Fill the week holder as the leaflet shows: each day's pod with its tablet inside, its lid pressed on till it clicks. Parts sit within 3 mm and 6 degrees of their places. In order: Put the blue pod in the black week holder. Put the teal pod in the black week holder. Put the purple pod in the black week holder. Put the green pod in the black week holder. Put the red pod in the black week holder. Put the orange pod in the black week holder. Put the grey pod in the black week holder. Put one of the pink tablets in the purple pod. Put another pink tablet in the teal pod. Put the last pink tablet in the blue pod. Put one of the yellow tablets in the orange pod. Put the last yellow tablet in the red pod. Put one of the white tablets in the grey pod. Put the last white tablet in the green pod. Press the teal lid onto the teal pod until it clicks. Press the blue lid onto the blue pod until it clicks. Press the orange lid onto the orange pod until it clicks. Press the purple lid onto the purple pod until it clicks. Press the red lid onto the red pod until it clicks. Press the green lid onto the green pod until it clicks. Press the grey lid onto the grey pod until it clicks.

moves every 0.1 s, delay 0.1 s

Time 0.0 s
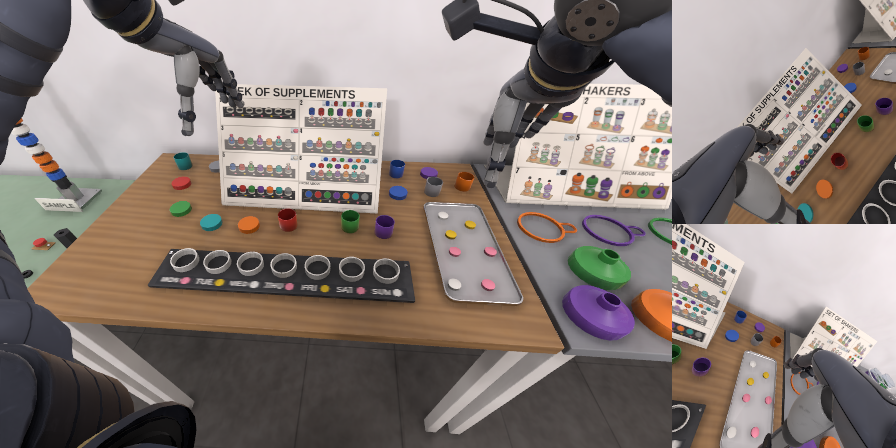C544 R556552339500600500539500592096t515488623i521606624m504606625r487607622l472604602e607535273 L451546364500600500461500408096t515512623i521394624m504394625r487393622l472396602e388548309 E523544

hold
R500498500 L500498500
R500494500e500495500 L500494500e500495500
R500489500e500489500 L500489500e499489499
R500485499e501484500 L500485499e499484499
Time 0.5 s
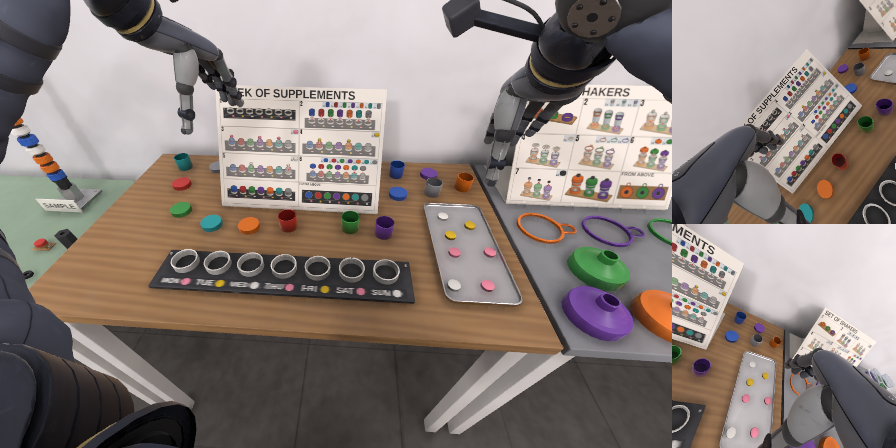C544 R556551339500600500539500592096t515488623i521606624m504606625r487607622l472604602e607535272 L451545364500600500461500408096t515512623i521394624m504394625r487393622l472396602e388548309 E523544

R500481499e501480500 L500480499e500480500
R501476500e500477500 L500476499e501477501
R501472500e499475500 L500472500e502476502
R500473500e499475500 L500474500e502477502
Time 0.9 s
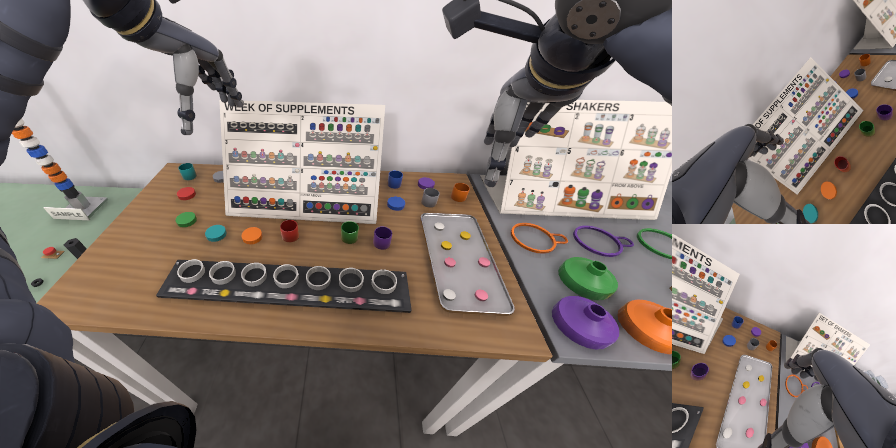C544 R556551339500600500539500592096t515488623i521606624m504606625r487607622l472604602e607536273 L451545364500600500461500408096t515512623i521394624m504394625r487393622l472396602e388549310 E523544

R500476500e499477500 L500476500e501478501
R500480499e500480500 L500480500e500479500
R500481499e500480500 L501480500e500480500
R500481500e500481500 L501481500e499480499
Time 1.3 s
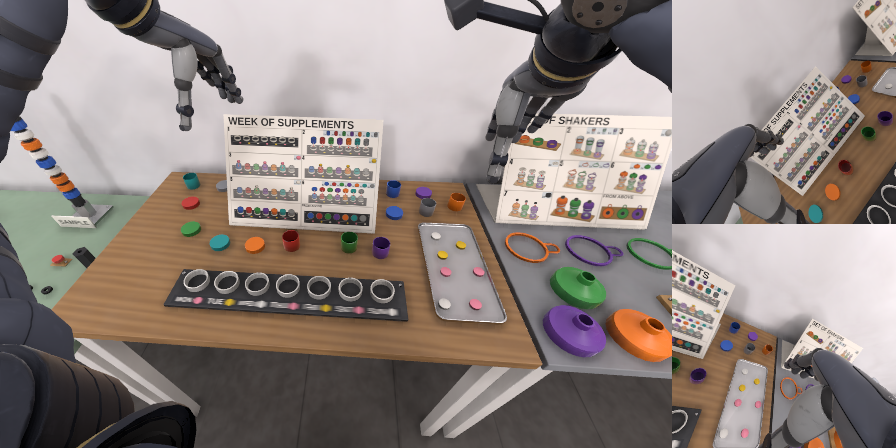C544 R556550339500600500539500592096t515488623i521606624m504606625r487607622l472604602e607535273 L451544364500600500461500408096t515512623i521394624m504394625r487393622l472396602e388548310 E523544

R500482500e500482500 L500482499e499481499
R500483500e500482500 L500482499e499482500
R500481500e500481500 L500481500e500481500
R500479500e500480500 L500480500e500481501
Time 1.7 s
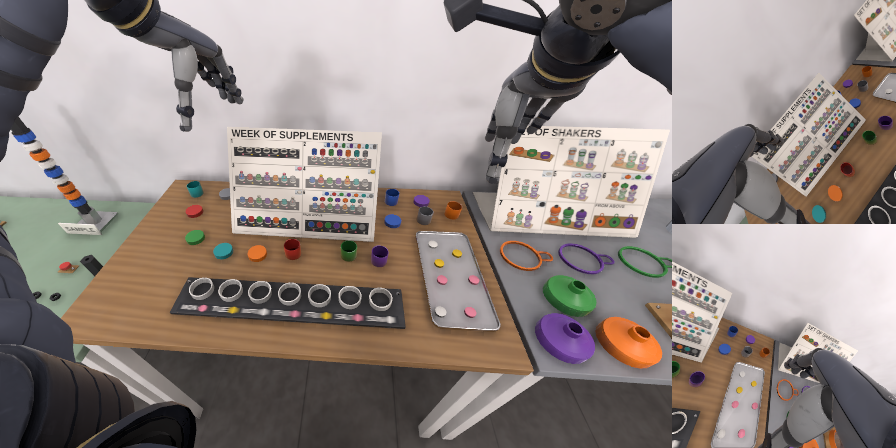C544 R556550339500600500539500592096t515488623i521606624m504606625r487607622l472604602e607535273 L451544364500600500461500408096t515512623i521394624m504394625r487393622l472396602e388548310 E523544

R500479499e500479500 L500479500e500480500
R500481499e500480500 L500480500e499479499
R500480500e500480500 L500480499e500480500
R500480500e500480500 L500479499e500480500
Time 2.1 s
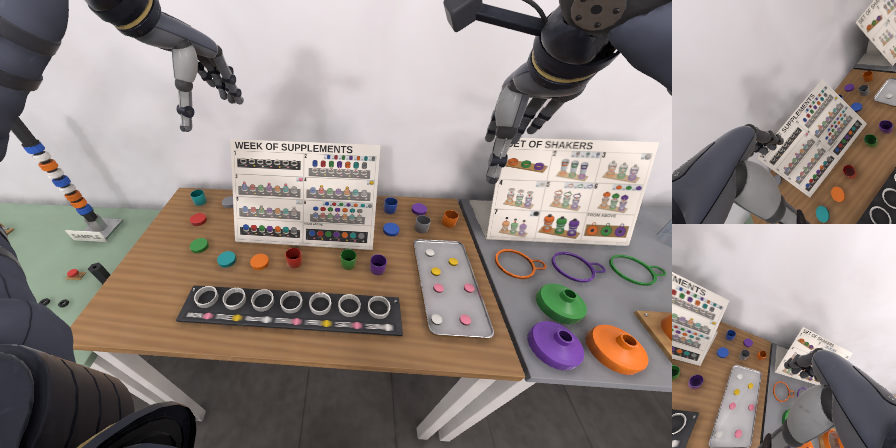C544 R556550339500600500539500592096t515488623i521606624m504606625r487607622l472604602e607535273 L451544364500600500461500408096t515512623i521394624m504394625r487393622l472396602e388548310 E523544

R500480500e500480500 L500480500e500480500
R500481500e500481500 L500481500e500481500
R500481500e500481500 L500481500e500481500
R500484500e501483500 L500484500e499481498
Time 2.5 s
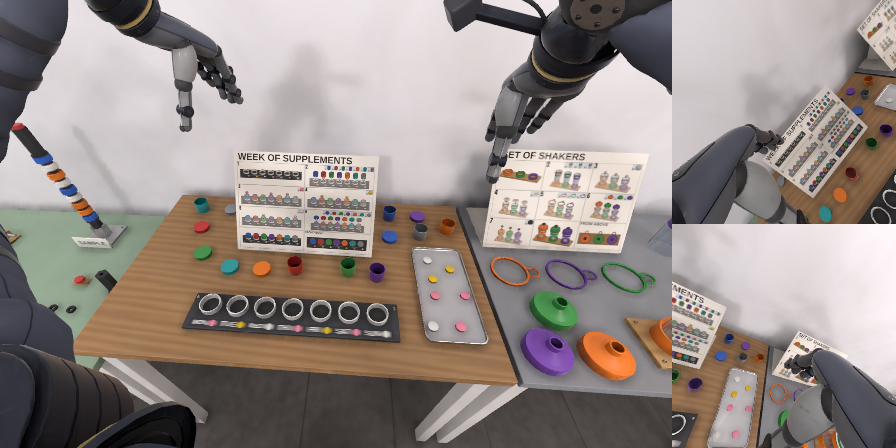C544 R556550339500600500539500592096t515488623i521606624m504606625r487607622l472604602e607535273 L451544364500600500461500408096t515512623i521394624m504394625r487393622l472396602e388548310 E523544

R500489499e502486500 L500489500e497484497
R501494499 L500494500e498492498
hold
hold
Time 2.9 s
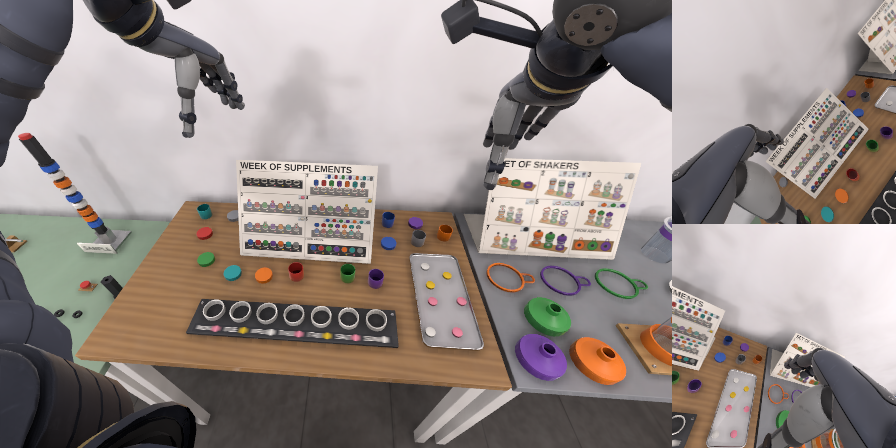C544 R556552339500600500539500592096t515488623i521606624m504606625r487607622l472604602e607535273 L451547364500600500461500408096t515512623i521394624m504394625r487393622l472396602e387548309 E523544

hold
hold
L500499499
B500500502
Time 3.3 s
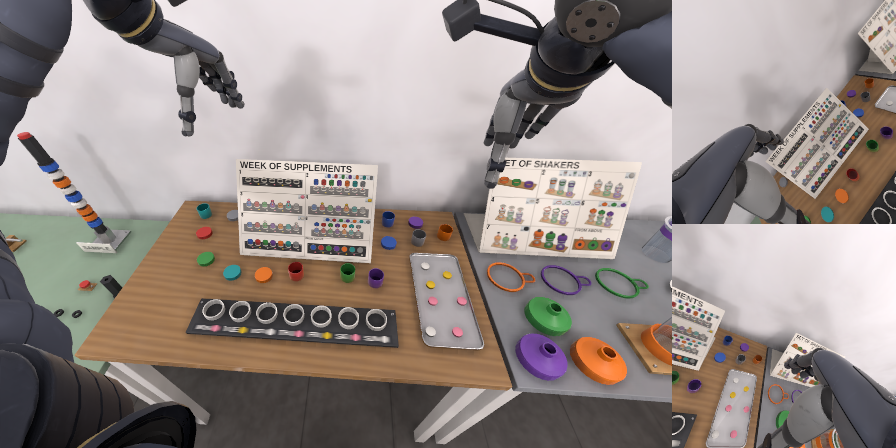C544 R556552339500600500539500592096t515488623i521606624m504606625r487607622l472604602e607535272 L451546364500600500461500408096t515512623i521394624m504394625r487393622l472396602e388548309 E523544

B500500510
B500500521
R498500501 B500500532
L497500500 B500500541
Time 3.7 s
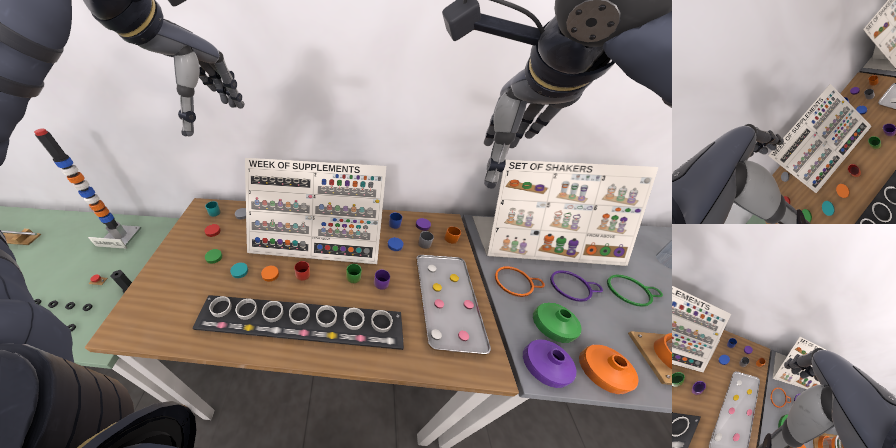C544 R556552339500600500539500592096t515488623i521606624m504606625r487607622l472604602e607535271 L451546364500600500461500408096t515512623i521394624m504394625r487393622l472396602e388548311 E523544

R497499500 B500500550
L498499499 B500500557
B500500564
B500500570
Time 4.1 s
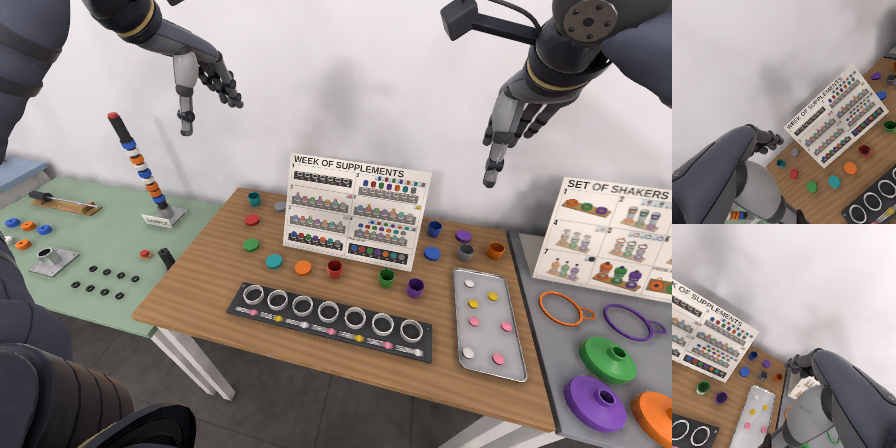C544 R556552339500600500539500592096t515488623i521606624m504606625r487607622l472604602e608535270 L450546364500600500461500408096t515512623i521394624m504394625r487393622l472396602e390548312 E523544

R499500500 L499500499 B500500574
B500500576
B500500578
B500500578
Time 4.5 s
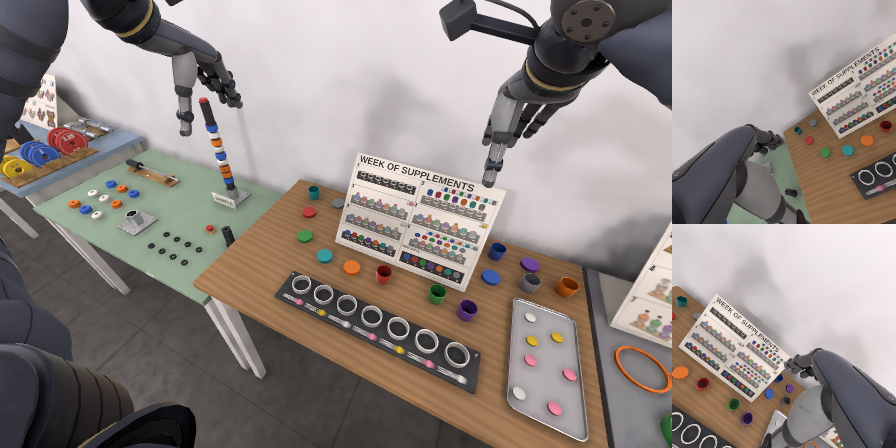C544 R556552340500600500539500592096t515488623i521606624m504606625r487607622l472604602e608535269 L450546364500600500461500408096t515512623i521394624m504394625r487393622l472396602e390548312 E523544

B500500576
B500500572
B500500568
B500500562
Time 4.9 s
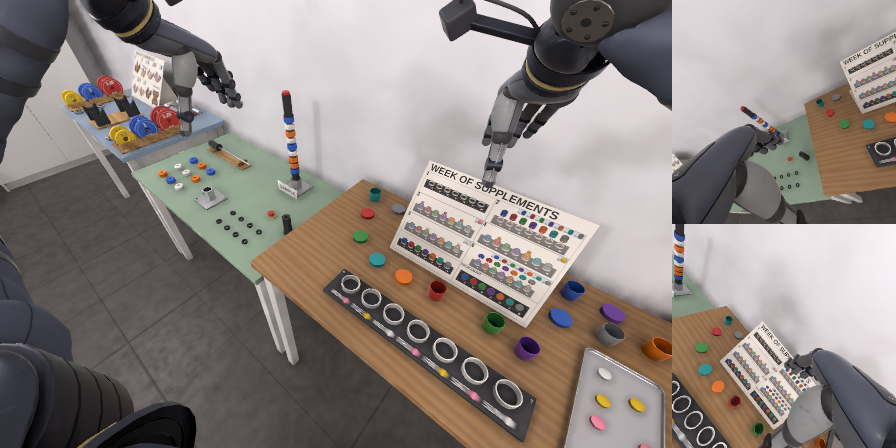C544 R556552340500600500539500592096t515488623i521606624m504606625r487607622l472604602e608535270 L450546364500600500461500408096t515512623i521394624m504394625r487393622l472396602e390548312 E523544

B500500554
R501499499 B500500546
R502499499 L502499500 B500500537
B500500527
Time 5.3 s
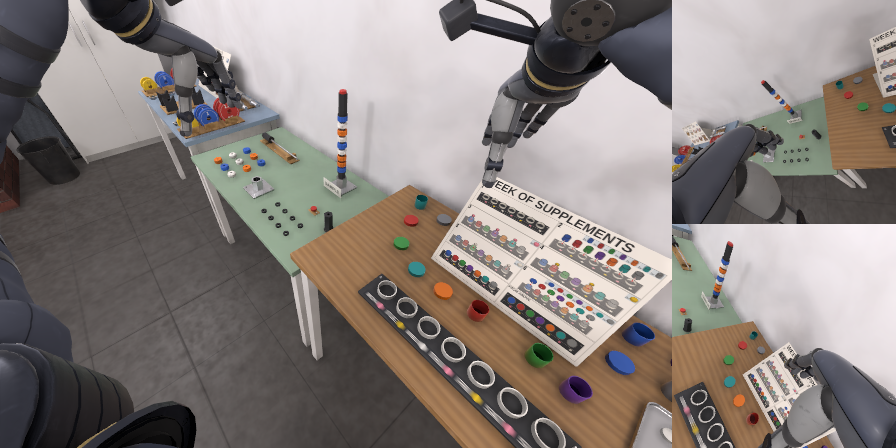C544 R556552340500600500539500592096t515488623i521606624m504606625r487607622l472604602e608535271 L450546364500600500461500408096t515512623i521394624m504394625r487393622l472396602e389548310 E523544

L503500500 B500500517
R503500499 L503500500
B507500501
B520500499
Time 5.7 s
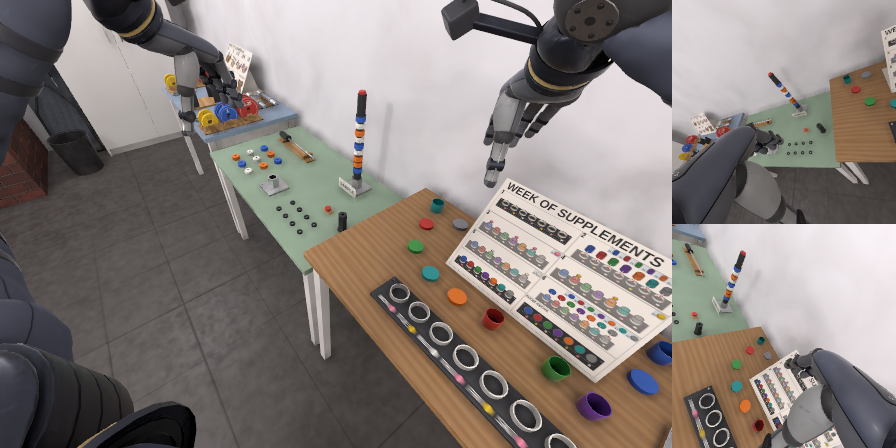C544 R556551339500600500539500592096t515488623i521606624m504606625r487607622l472604602e607535273 L451546364500600500461500408096t515512623i521394624m504394625r487393622l472396602e388548309 E523544

B533500500
B543500500
B552500500
B558500500
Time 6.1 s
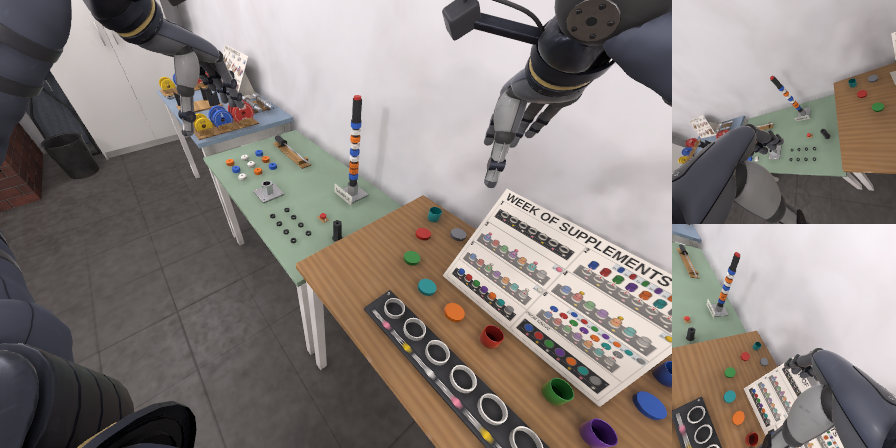C544 R556551339500600500539500592096t515488623i521606624m504606625r487607622l472604602e606535270 L451546364500600500461500408096t515512623i521394624m504394625r487393622l472396602e387548307 E523544

B560500501
B558500501
B553500501
B545500501
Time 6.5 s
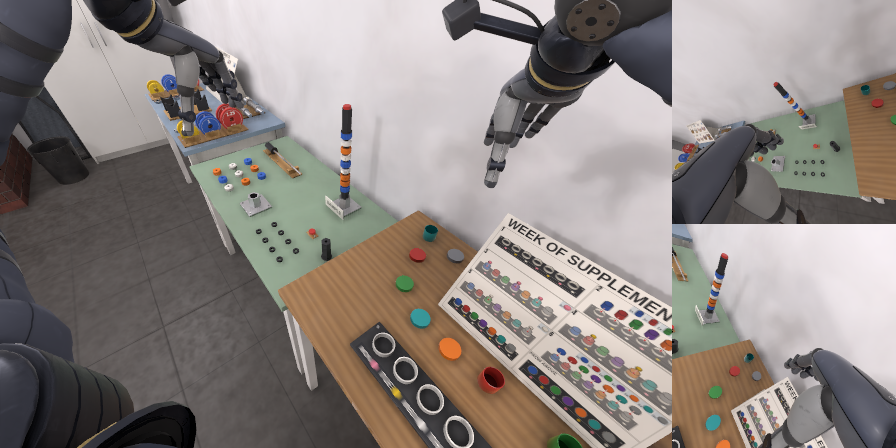C544 R556552339500600500539500592096t515488623i521606624m504606625r487607622l472604602e606535269 L451546364500600500461500408096t515512623i521394624m504394625r487393622l472396602e386548306 E523544

B535500500
B523500500
R498498495 B509500499
B501500493
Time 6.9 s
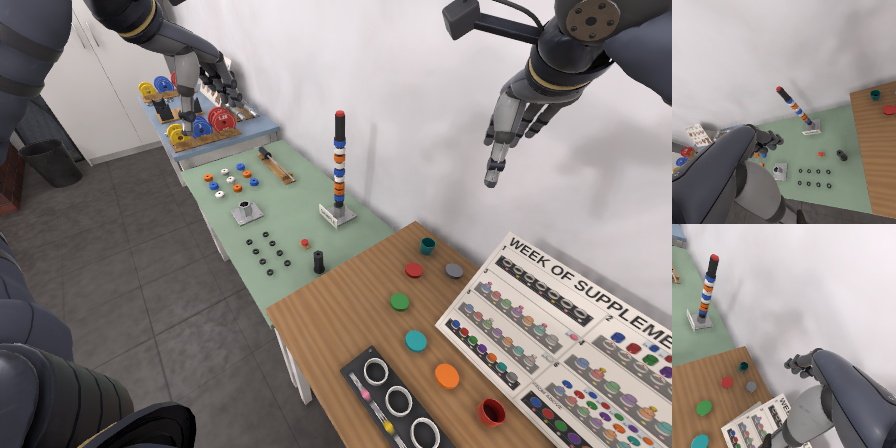C544 R556552339500600499539501592096t515488623i521606624m504606625r487607622l472604602e606535271 L451546364500600499461499408096t515512623i521394624m504394625r487393622l472396602e387548307 E523544

B499500480
B499500465
R504501501 L505501502 B500500452
L506501503 B500500442
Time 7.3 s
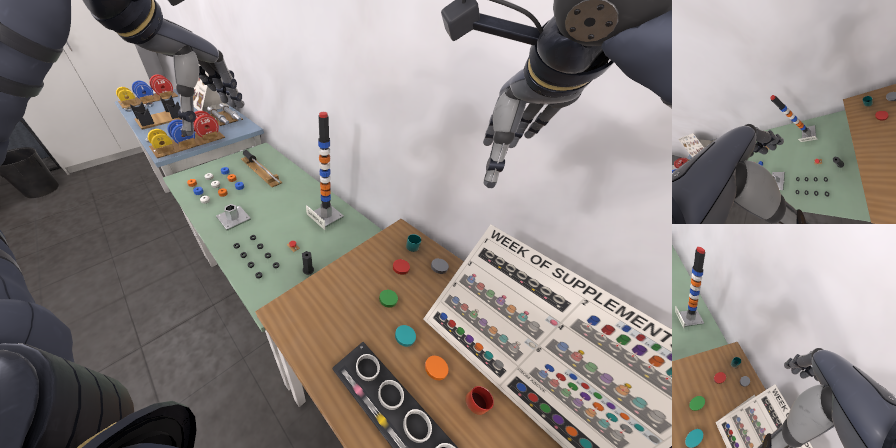C543 R556551339500600500539500592096t515488623i521606624m504606625r487607622l472604602e607535275 L451546364500600500461500408096t515512623i521394624m504394625r487393622l472396602e387548308 E523544

R504501501 B500500434
B500500430
B500500429
B500500431
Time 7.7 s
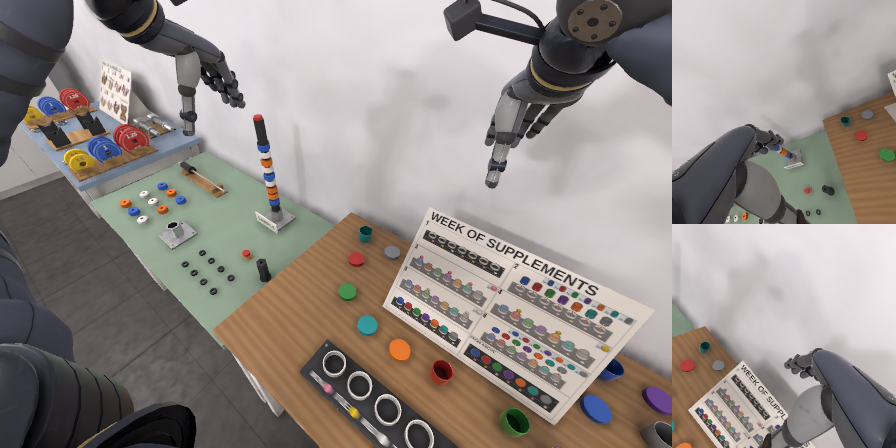C544 R557552339500600500539500592096t515488623i521606624m504606625r487607622l472604602e606535275 L451546364500600500461500408096t515512623i521394624m504394625r487393622l472396602e385548307 E523544

L500500501 B500500435
B500500442
B500500452
B500500465
